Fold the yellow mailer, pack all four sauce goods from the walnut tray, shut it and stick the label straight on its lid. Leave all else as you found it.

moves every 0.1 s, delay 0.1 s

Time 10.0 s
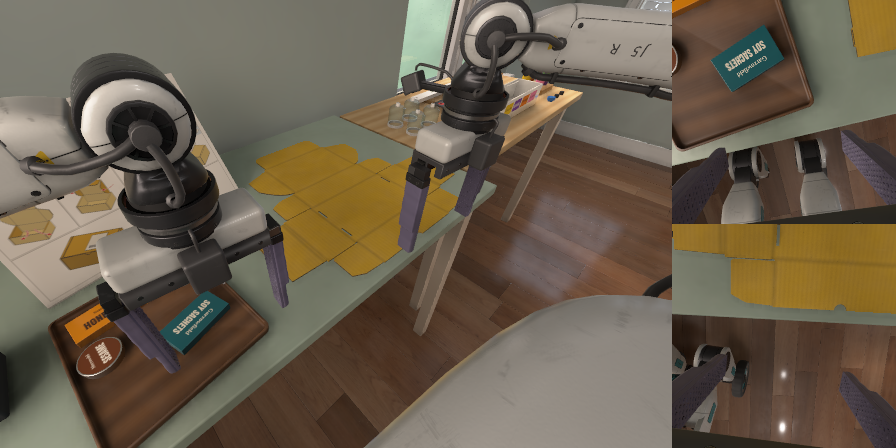C541 R540583341500600500580500559128e609520311 L467588300500600500580500560128e409531254 E463541

hold
R500497500 L500497500
R500490500e500490500 L500490500e500491500
R500482500e500482500 L500482500e500482500
R500477500e500477500 L500477500e500477500
R500477500e500478500 L500477500e500477500
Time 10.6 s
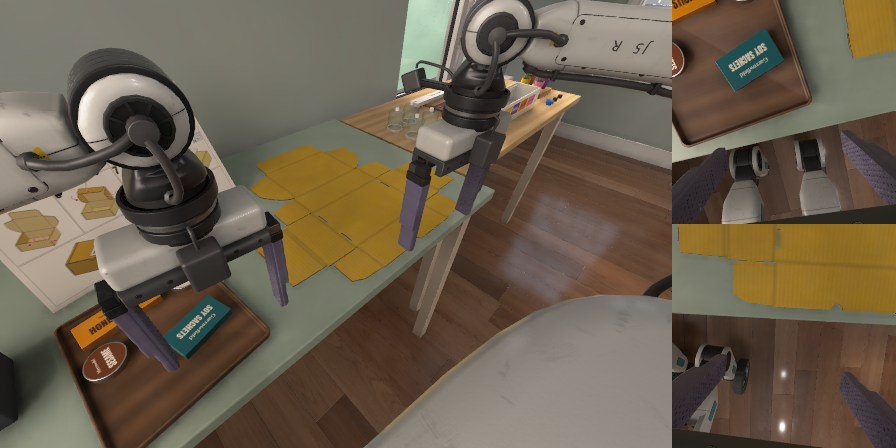C541 R540582341500600500580500559128e609519311 L467587300500600500580500560128e409531254 E463541

R500480500e500480500 L500480500e500479500
R500488500e500486501 L500488500e500486500
hold
hold
hold
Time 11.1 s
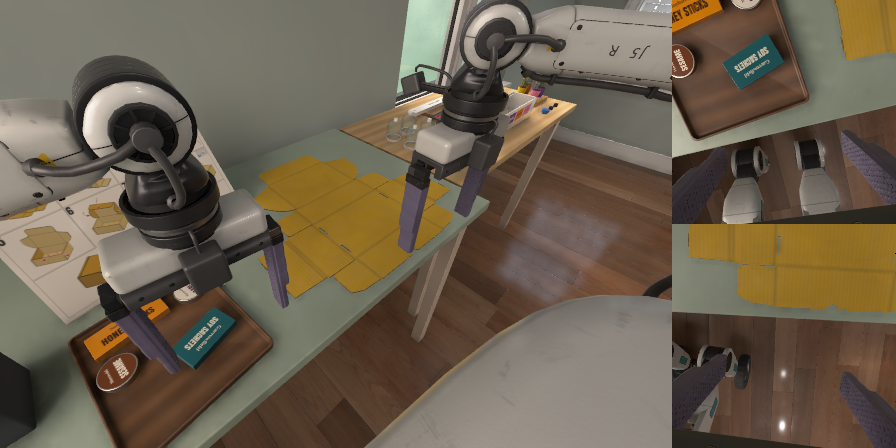C541 R540583341500600500580500559128e609520311 L467588300500600500580500559128e409531254 E463541

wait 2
R500500500 L500500500
L502500499500499499500
L506501498499498497500
L510501497499496494500e499499499
L515501495499494492500e497496497
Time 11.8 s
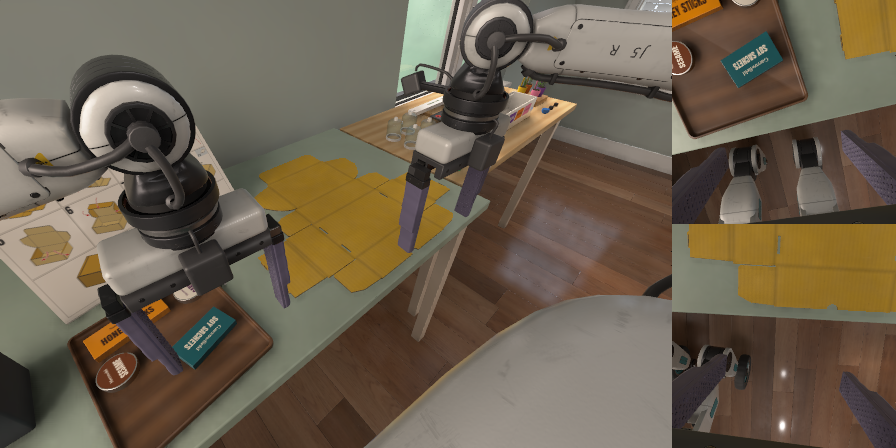C541 R540583341500600500580500559128e609520311 L468588300502600500580499561128e409532254 E463541

L519499494498492490500e495498496
L523498493496490487500e495498496
L527497491495488485500e493497494
L530494490494486483500e492497493
L534489490492483481500e491498492
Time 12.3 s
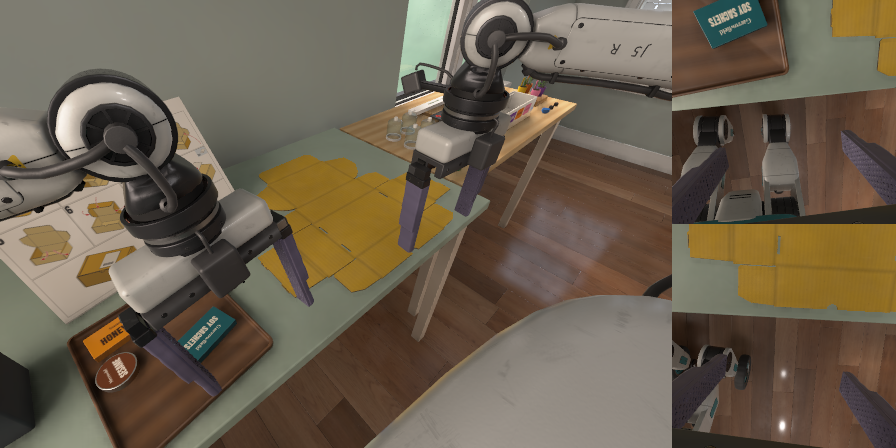C541 R540582341500600500580500559128e609520311 L479587296523597496567487573128e406530252 E463541

L536485491490480479500e490499491
L537479492488478478500e489499490
L536473495485475476500e489497489
L535467499482473474500e488498488
L531461505479471473500e488500488
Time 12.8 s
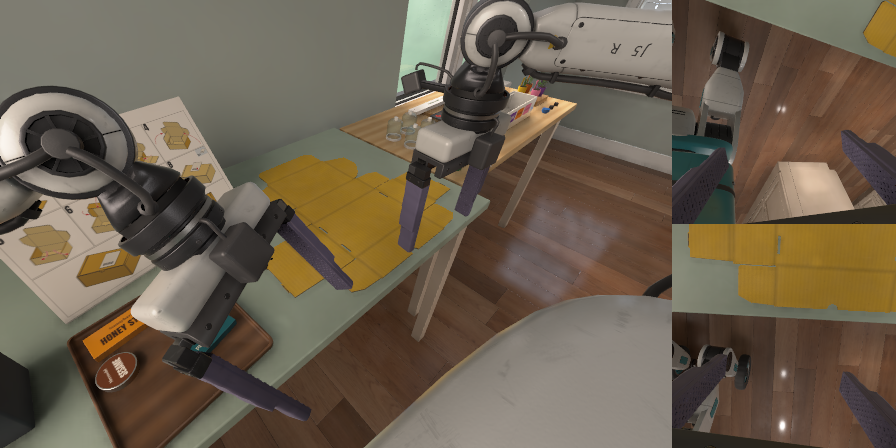C541 R540582341500600500580500559128e609520311 L501576292564576495521489597128e399528246 E463541

L526457511475469472500e488499487
L519455519472467471500e488498486
L509453527470466471500e488498485
L497454535468465470500e488498484
L485459543465463468500e487498482
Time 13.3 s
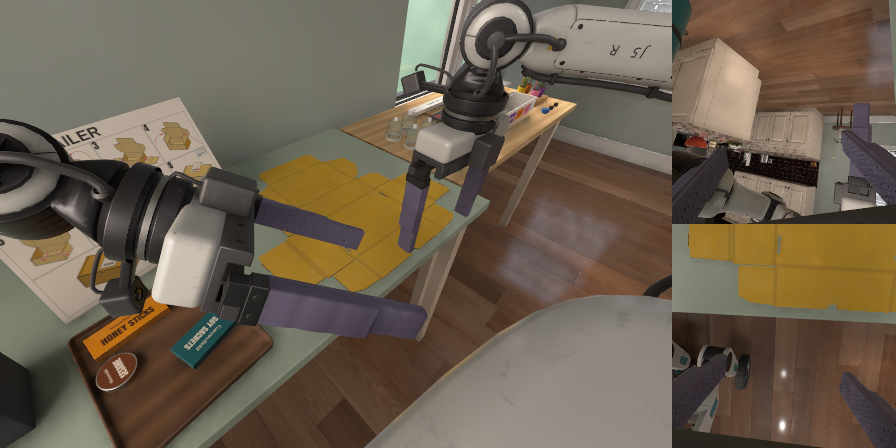C541 R540583341500600500580500559128e609520311 L511552302592536517468542585128e393526238 E463541

L472466548463462467500
L457476552462461466500
L443486553461460464500
L431497549461460463500
L423507542463460464500
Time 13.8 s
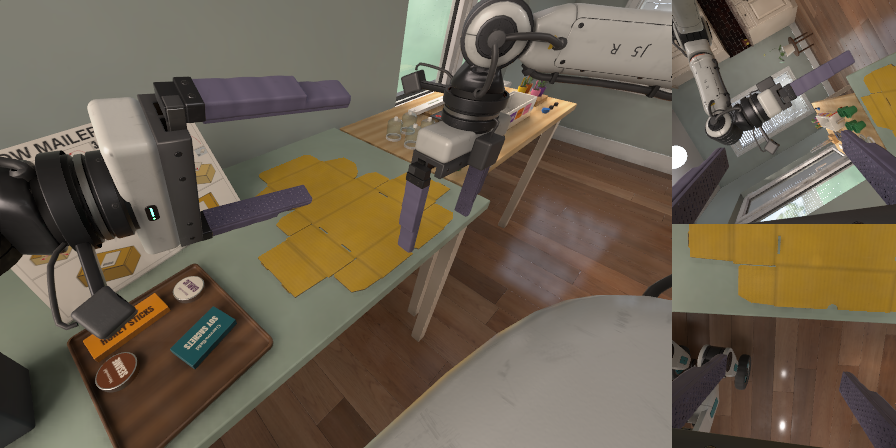C541 R540582341500600500580500559128e609520311 L489538329574510567482598505128e387525228 E463541

L419518532465460465500e492496482
L418527521466461466500e492499483
L420534508468462467500e493498483
L424537495470462468500
L431539484471463470500
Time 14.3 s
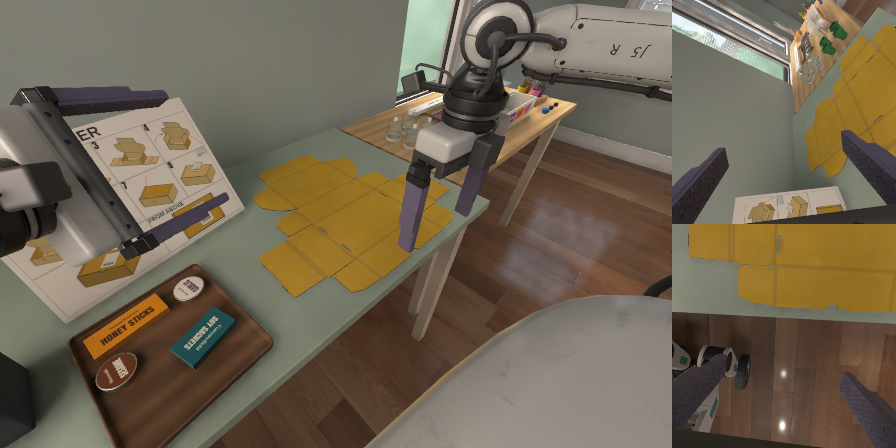C541 R540583341500600500580500559128e609520311 L445551340524531592559570460128e383523218 E463541

L440539474473465472500
L450539466474466474500
L460537459475468475500
L470533454476470477500e498495487
L479529451477473480500
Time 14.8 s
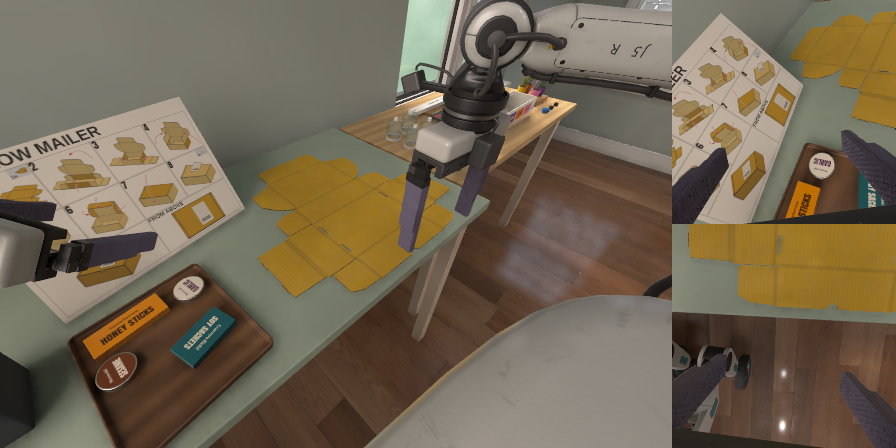C541 R540582341500600500580500559128e609520311 L417572323496570572599513493128e380523210 E463541

L487524450477475482500
L493520450478478483500
L498515452480480485500
L502510455482483487500
L505506460483485489500
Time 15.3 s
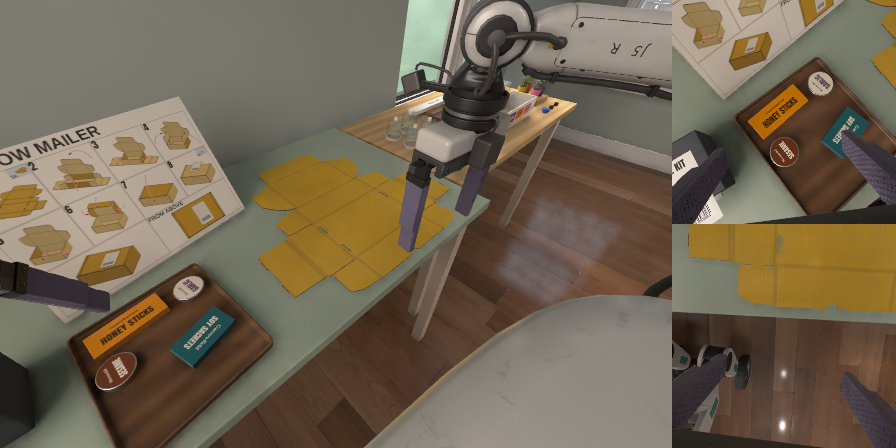C541 R540582341500600500580500559128e609520311 L412584296499593537592487536128e379522203 E463541

L506504464485488491500
L506501469487490492500
L506500474489492493500
L505499480491494495500
L504499485493496497500
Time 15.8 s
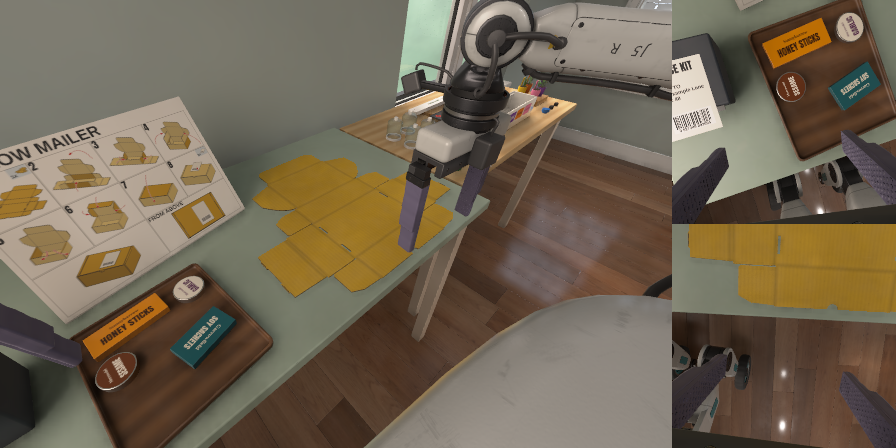C541 R540582341500600500580500559128e609520311 L415585279508599515581485556128e379522200 E463541

L502499490496497498500
L501500495498499499500
hold
hold
hold
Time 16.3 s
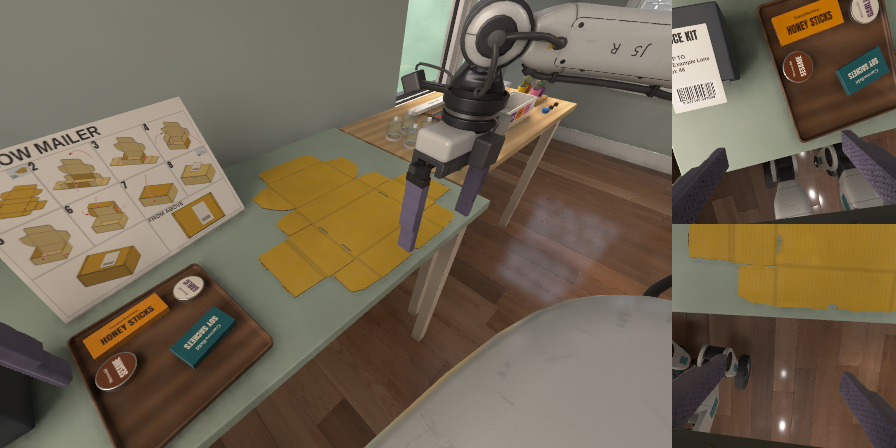C541 R540582341500600500580500559128e609520311 L416585274511599509578486561128e379522200 E463541

hold
R499500500
R497501498499501501500
R494501495498504503500
R490502491496506506500e501503499
R485502488494508508500e502502498
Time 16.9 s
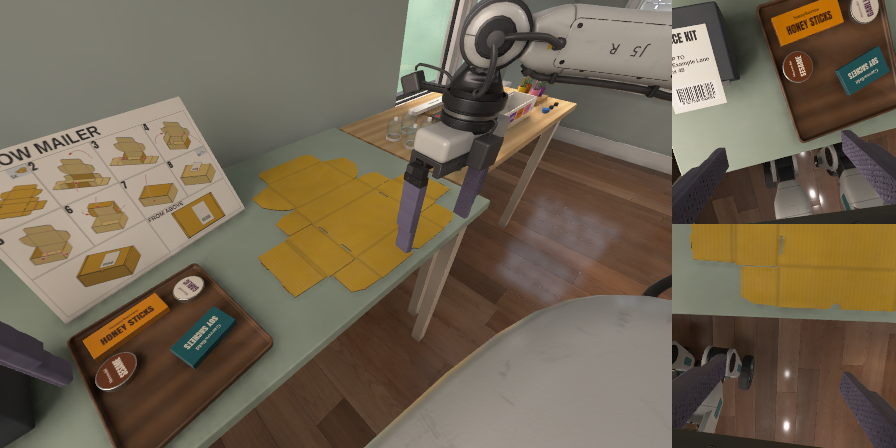C541 R538583339497600498583504556128e609520311 L416585274511599509578486561128e379522200 E463541

R480501484492511509500e502504499
R475500480489514511500e503507499
R470497478487517513500e503508499
R466493476484519514500e504510499
R462489474480521515500e504511499
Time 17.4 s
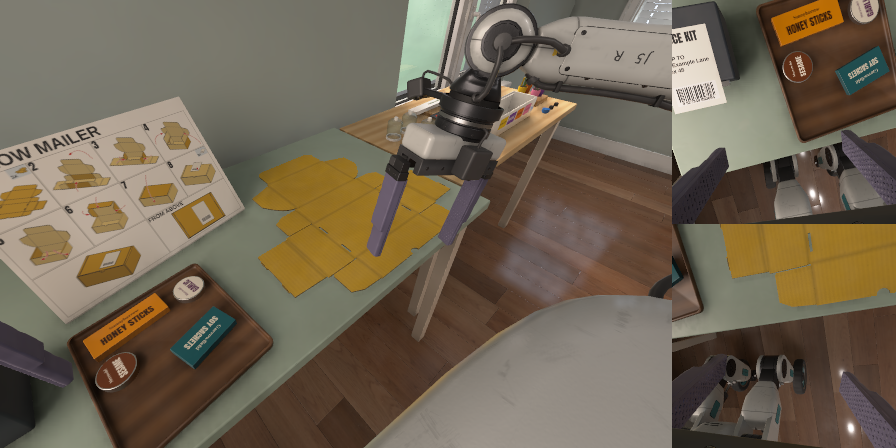C541 R527583331477596485590527534128e610523310 L416585274511599509578486561128e379522200 E463541

R458483473477524515500e504512499
R456476474473526515500
R455469476468526514500
R455462479463527514500e502515501
R456456483459528512500e500515502
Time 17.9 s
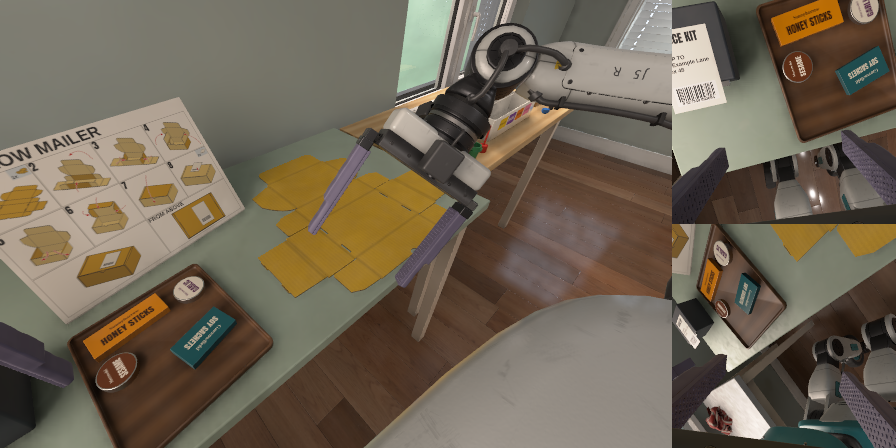C541 R504572317441572463581552474128e612529310 L416585274511599509578486561128e379522200 E463541

R458450489455527510500e499513503
R461447496450525508500e499514505
R465446505445523507500e497514506
R469448513441521505500e496513506
R473454521438519502500e495513507
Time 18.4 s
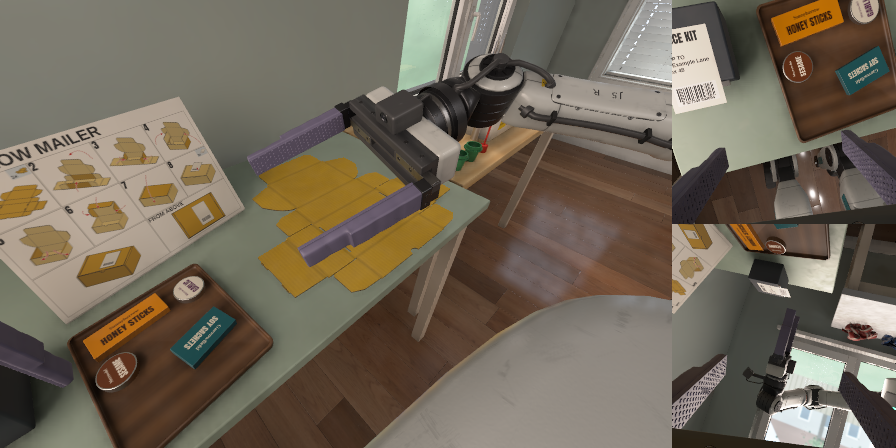C541 R481542313410517460540496409128e611538313 L416585274511599509578486561128e379522200 E463541

R476461527435515500500e493512508 Le501500500
R477471532433513499500e491511511
R477482537430511498500e490509511
R477496541429510496500e488508513
R476508546429510494500e486506515
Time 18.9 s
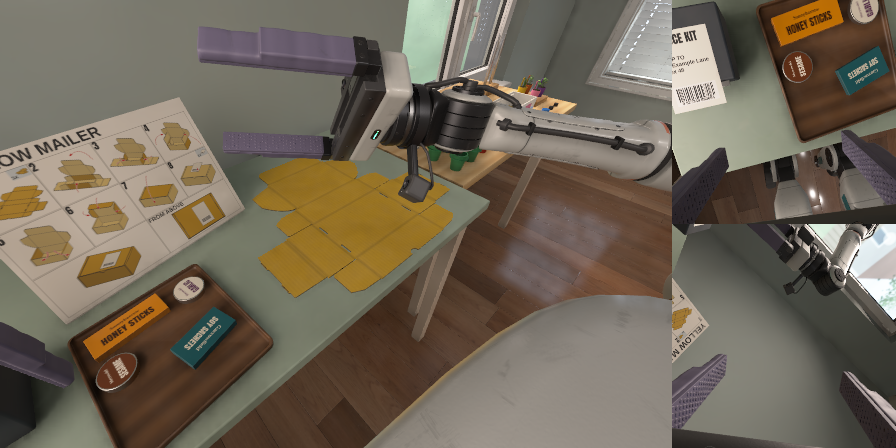C541 R469527327402484485521411459128e607544317 L416585274511599509578486561128e379523200 E463541

R475520548431511493500
R474531545435513491500
R476541537441513488500
R480548525446513486500
R485553513450513483500e475495517
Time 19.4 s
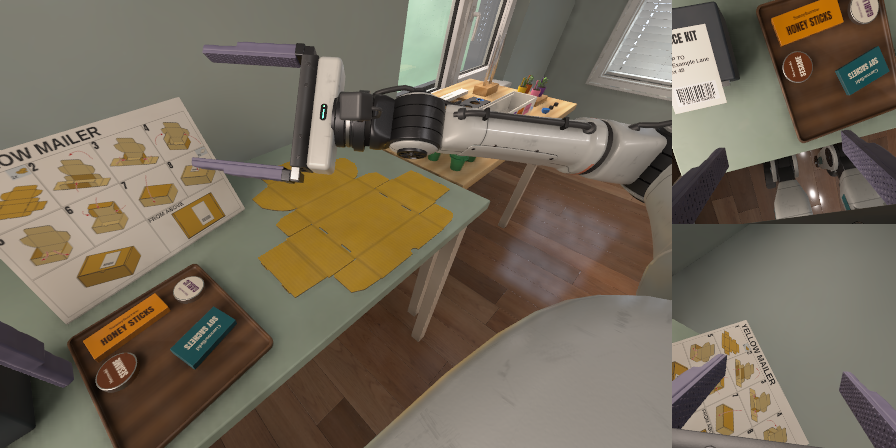C541 R455542352402508521511437577128e593545328 L416585274511599509578486561128e379522200 E463541

R490554501454513481500e474488516
R497552491458514479500e474483514 Le500499499
R505550484462514477500e475481512 Le500500499
R513545479466514476500e478479509
R519538476471514476500e479478507
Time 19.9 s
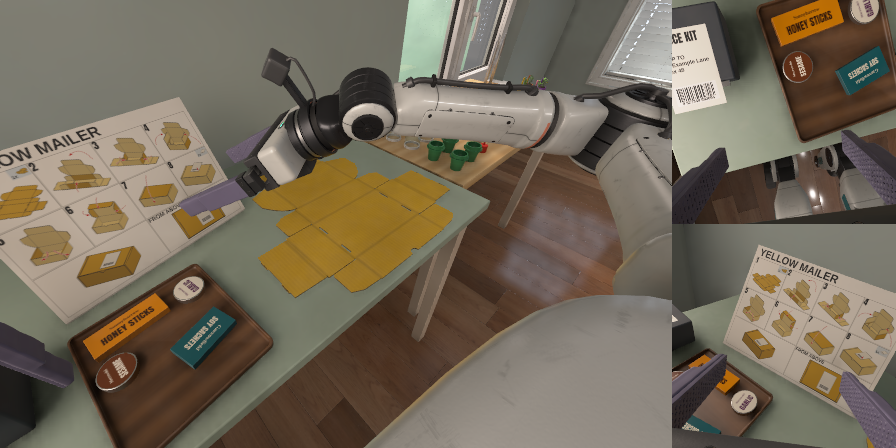C541 R452568350418554519523501597128e582538335 L416585274511599509578486561128e379522200 E463541

R524531475475514476500e481479505
R528524475479514476500e481480504
R530518477482513477500e483480502
R530512479485512478500e485480501
R530508482488511480500e486483500 L500500500
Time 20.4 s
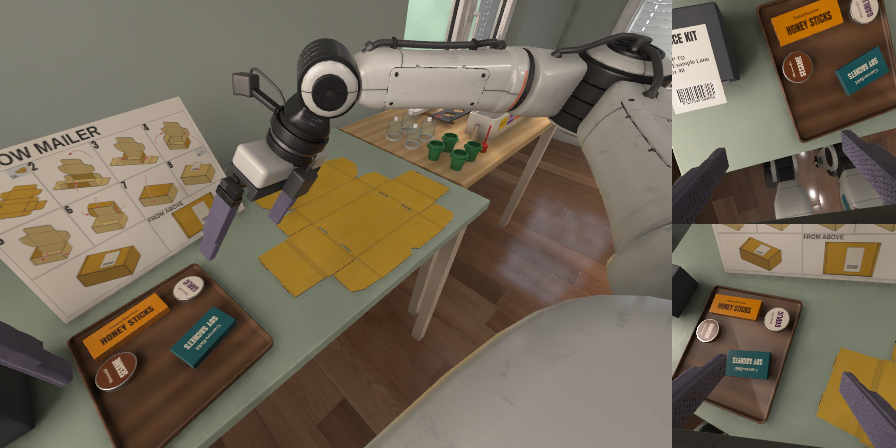C541 R465583337453588503554526580128e572527337 L416585274511599509578486561128e379522200 E463541

R527504484491509482500e489486500
R524501487493508485500e490486499
R520499489495507487500e492486498
R516498492496506490500
R512498494497504493500
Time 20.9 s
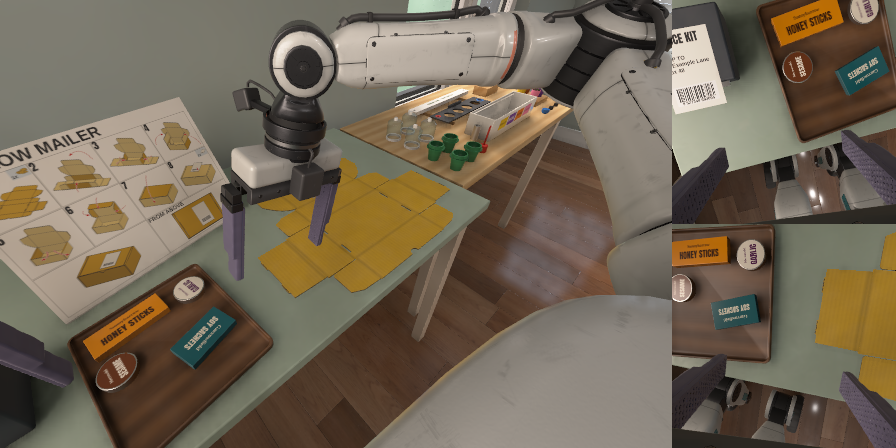C541 R480585328484598493575517564128e566518336 L416585274511599509578486561128e379522200 E463541

R507499497499502496500
R503500499
hold
hold
hold
B500500497
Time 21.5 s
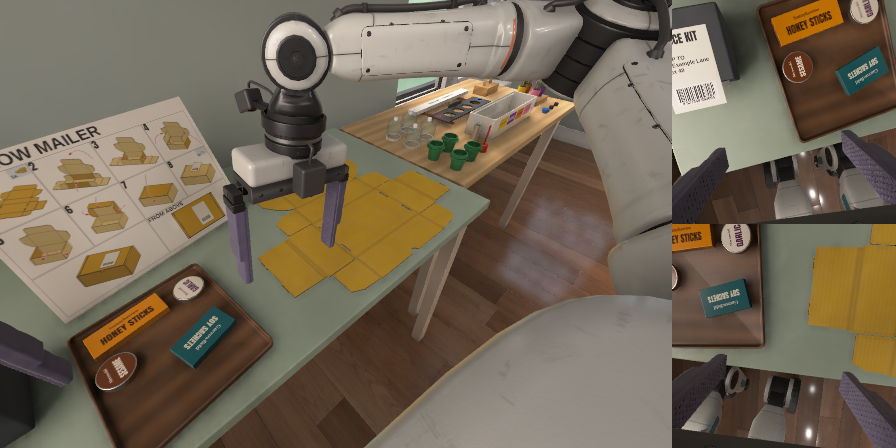C541 R483585327489599492578514561128e565517336 L416585274511599509578486561128e379522200 E463541

B500500492
B500500485
B500500478
B500500471
B500500465
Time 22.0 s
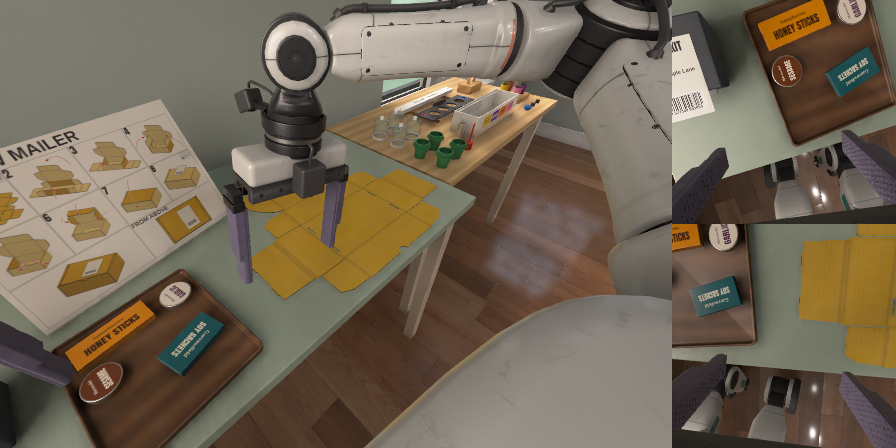C541 R483585327489599492578514561128e565517336 L416585274511599509578486561128e379522200 E463541

R501500500 L501500501 B500500459
B500500453
B500500447
B500500442
B500500437
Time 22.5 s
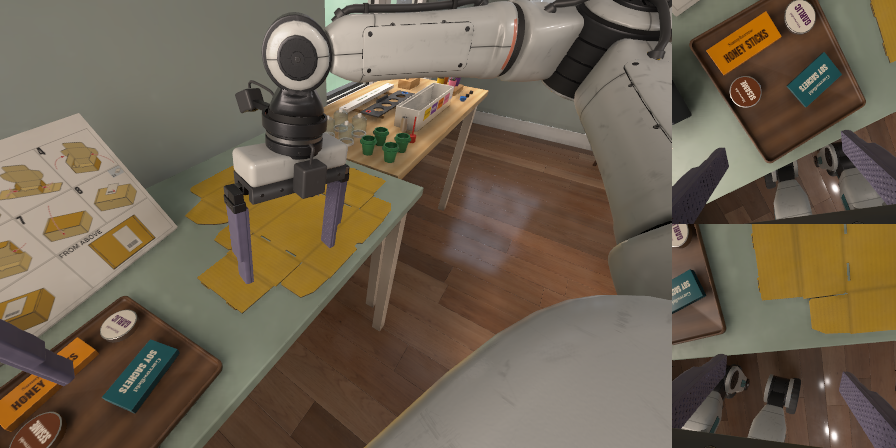C541 R483585327489599492578514561128e563517337 L416585275511599509578486561128e379522197 E463541

B500500432
B500500428
R501500500 B500500425
B500500423
L500500501 B500500421
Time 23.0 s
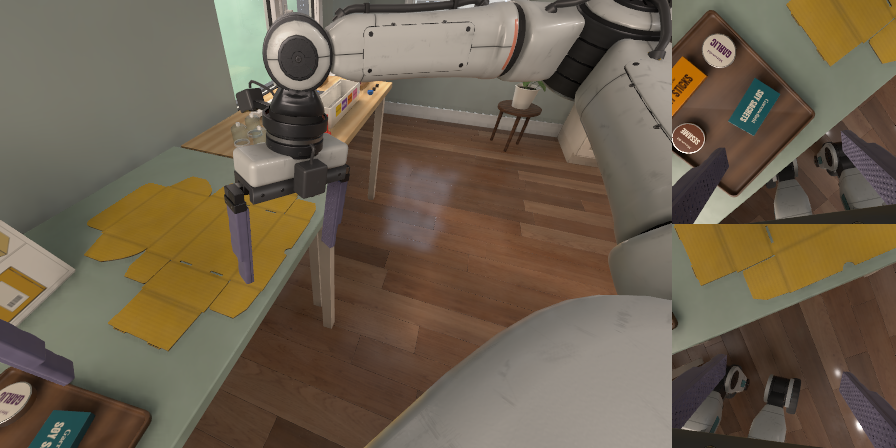C541 R483585327489599492578514561128e566517336 L416585275511599508578486561128e379522200 E463541

B500500418
B500500417
B500500416
B500500416
B500500416
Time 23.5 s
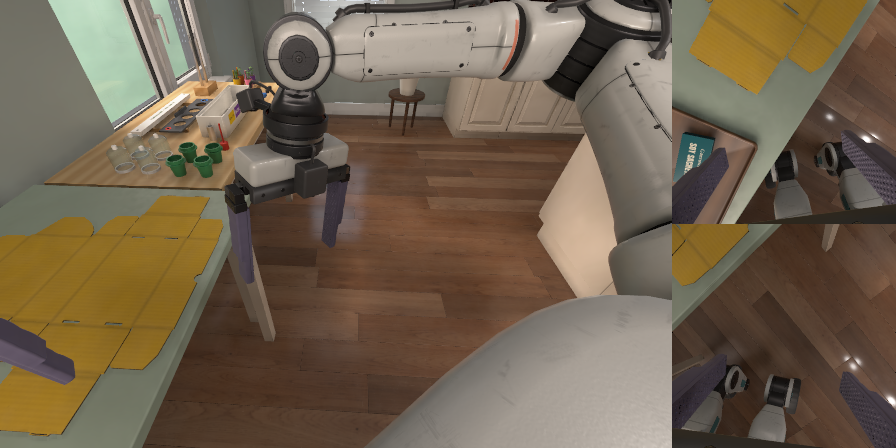C541 R483585327489599492578514561128e562517338 L416585275511599508578486561128e379522196 E463541

B500500418
B500500419
B500500421
B500500424
B500500427
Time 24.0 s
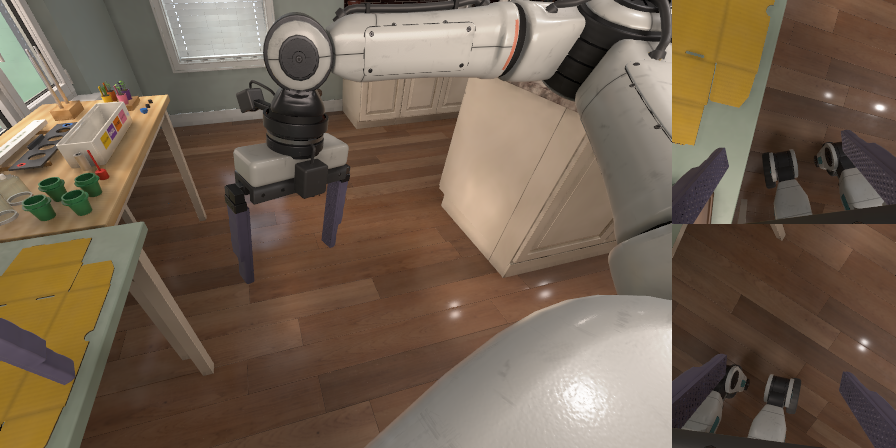C541 R483585327489599492578514561128e563517338 L416585275511599508578486561128e379522197 E463541

B500500431
B500500435
L500500499 B500500440
B500500444
R499500500 B500500450
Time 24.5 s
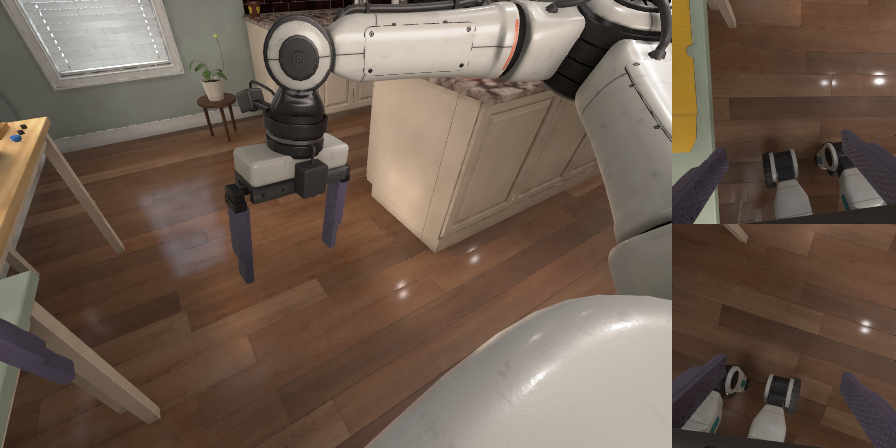C541 R483585327489599492578514561128e566517336 L416585275511599508578486561128e379522200 E463541

B500500456
B500500462
B500500468
B500500475
L499500499 B500500481
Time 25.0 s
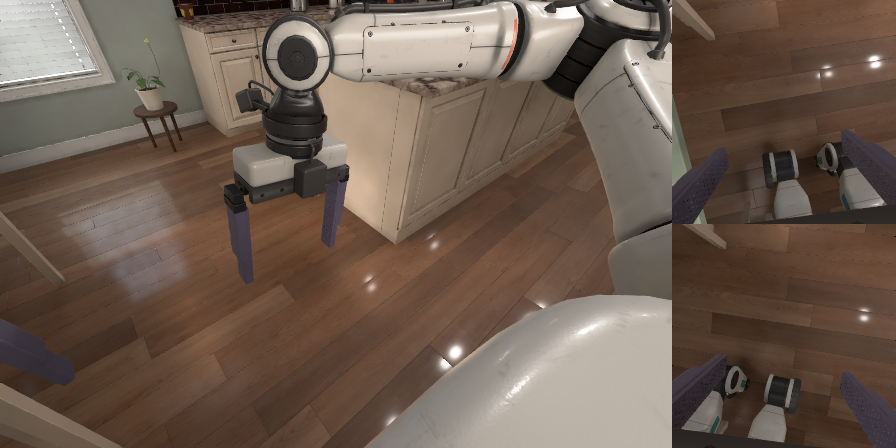C541 R483585327489599492578514561128e566517336 L416585275511599508578486561128e379522200 E463541

B500500488
R499500500
B504500499
B511500500
B520500500
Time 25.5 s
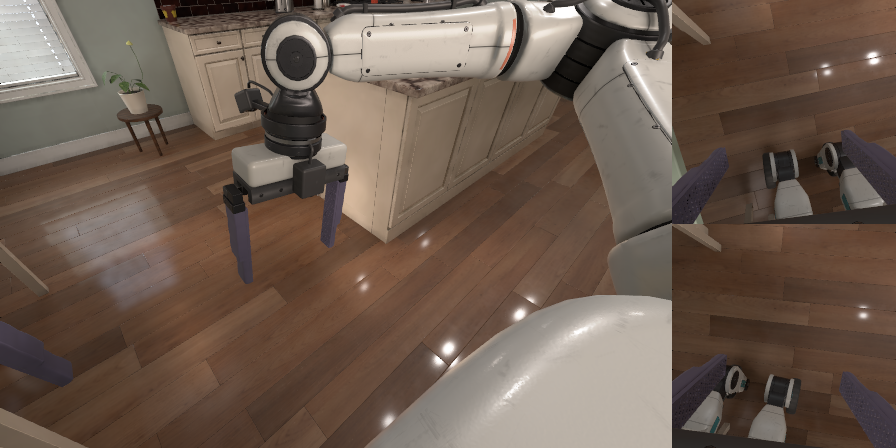C541 R483585327489599492578514561128e566517336 L416585275511599509578486561128e379522200 E463541

B529500500
B537500500
B544500500
B550500499
B556500499
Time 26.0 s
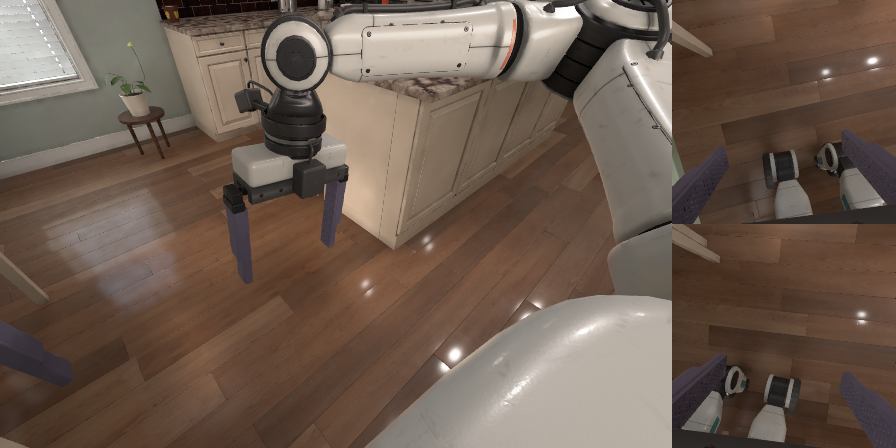C541 R483585327489599492578514561128e567517334 L416585274511599509578486561128e380522198 E463541

B561500500
B564500500
B567500499
B569500499
B570500500
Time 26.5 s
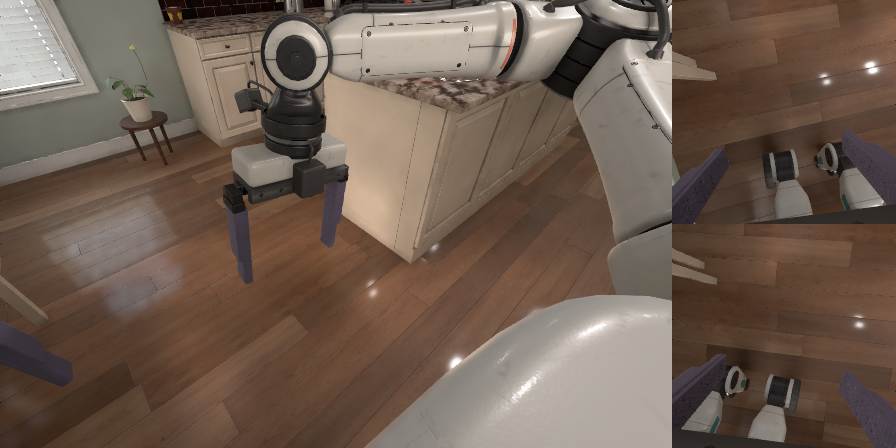C541 R483585327489599492578514561128e565517336 L416585274511599509578486561128e379522200 E463541

B570500500
B569500500
B566500499
B562500499
B557500500
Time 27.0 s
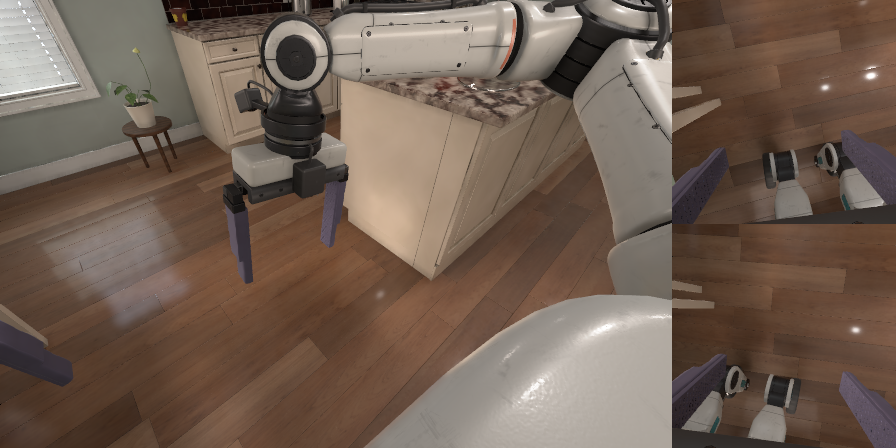C541 R483585327489599492578514561128e567517333 L416585274511599509578486561128e381522197 E463541

B552500500
B546500500
B539500499
B531500500
R500499499500500500500 B523500500
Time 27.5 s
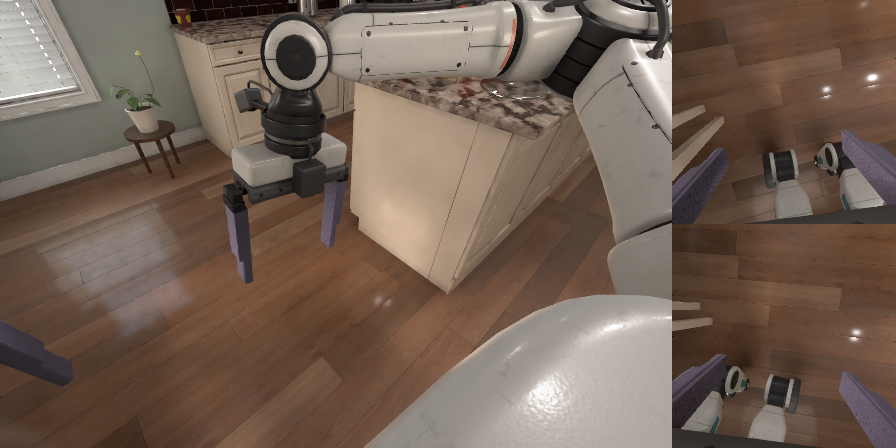C541 R483585327489599492578514561128e566517336 L416585274511599508578486561128e379522200 E463541

B514500500
B506500500
B501500503
B500500508
B500500516
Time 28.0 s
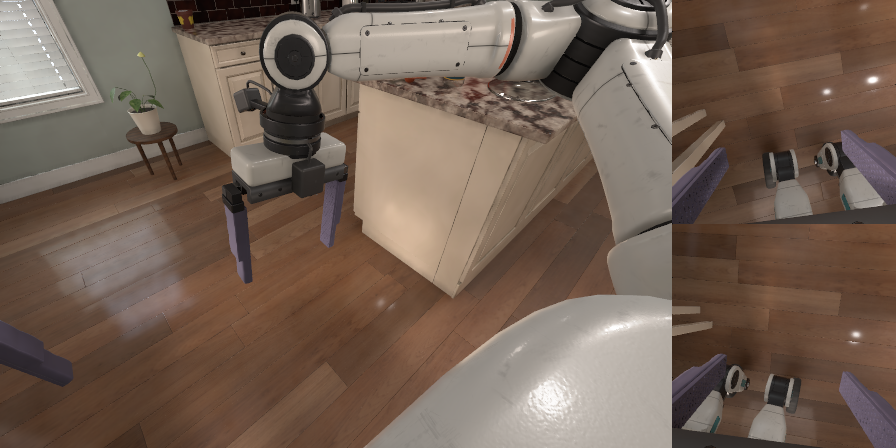C541 R483585327489599492578514561128e565517336 L416585274511599509578486561128e379522200 E463541

B500500523
B500500529
L500500499 B500500535
B500500542
B500500548
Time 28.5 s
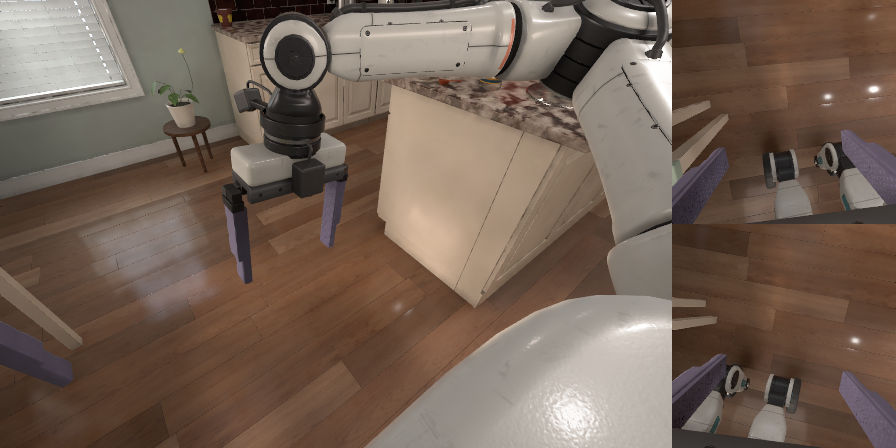C541 R483585327489599492578514561128e567517335 L416585274511599509578486561128e378522202 E463541

B501500553
R499500500 B501500558
L499500500500499500500 B500500563
L499500499 B499500567
R500500499 B500500571
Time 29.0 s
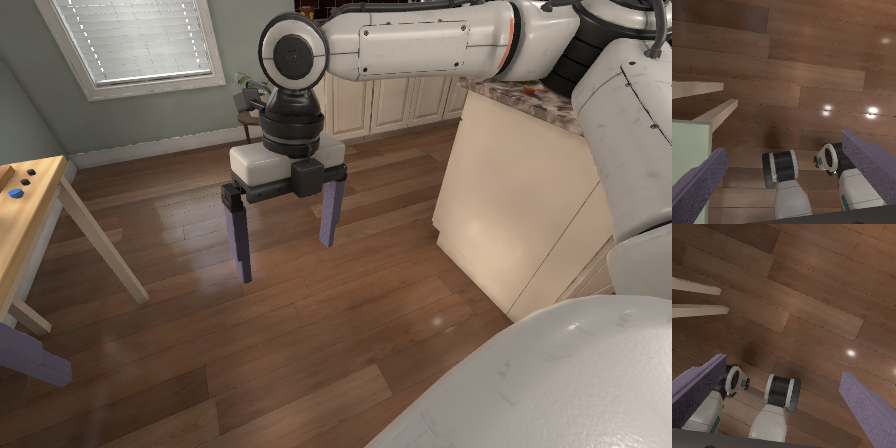C541 R482585327489599492578514561128e568517335 L416585274511599509578486562128e378522203 E463541

B500500575
B500500578
B500500580
B500500581
B500500583
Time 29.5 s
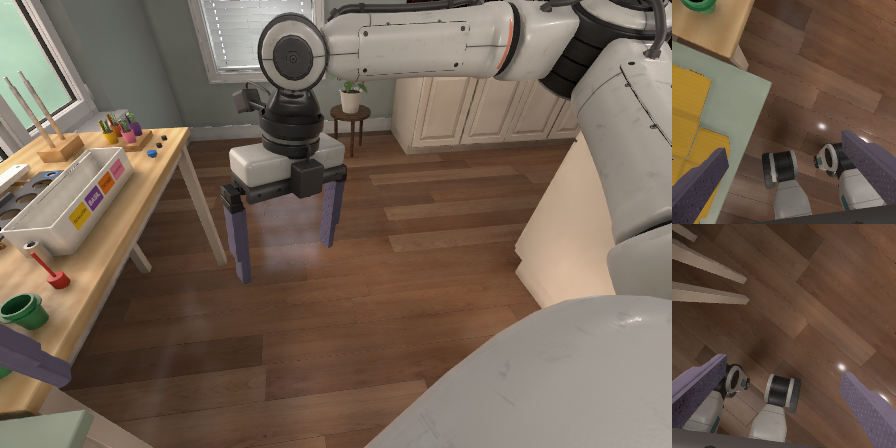C541 R482585327489599492578514561128e568517335 L416585274511599509578486562128e378522203 E463541

B500500584
B500500584
B500500584
B500500583
B500500582
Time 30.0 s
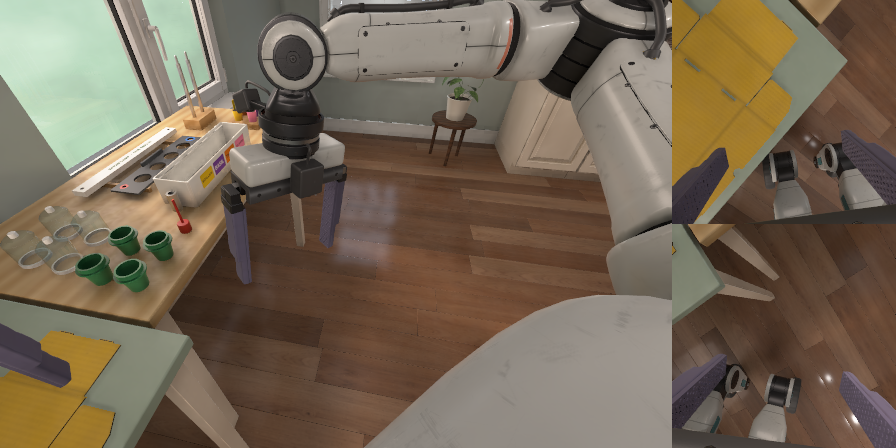C541 R482585327489599492578514561128e565517336 L416585274511599509578486562128e379522199 E463541

B500500580
B500500577
B500500573
B500500570
B500500567
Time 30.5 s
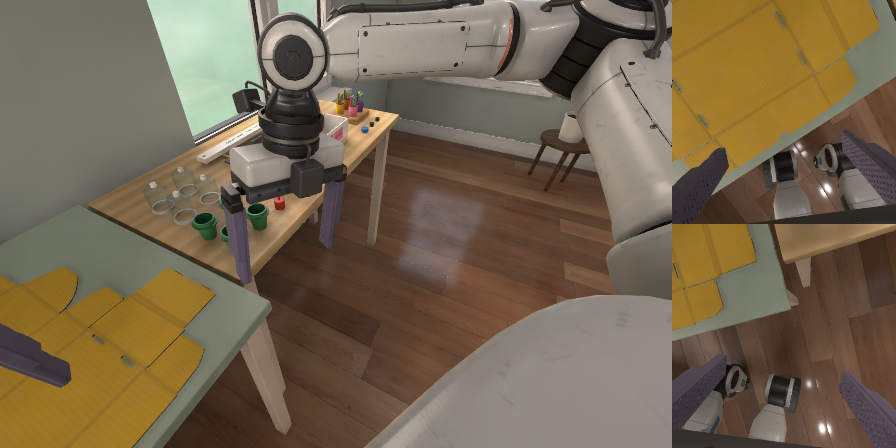C541 R482585327489599492578514561128e565517336 L416585274511599509578486562128e379522199 E463541

B500500562
B500500557
B500500552
B500500546
R501500500 B500500540
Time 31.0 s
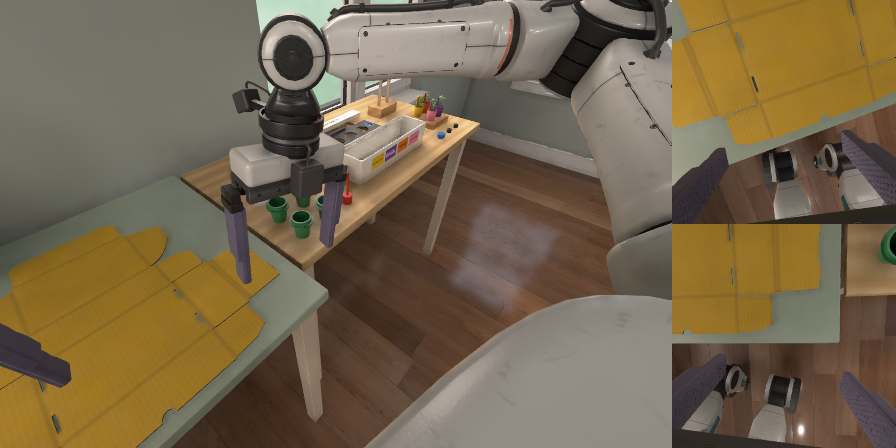C541 R482585327489599492578514561128e567517335 L416585274511599509578486562128e378522201 E463541

B500500534
L501500501 B500500528
B500500521
B500500514
R501500500 B500500507
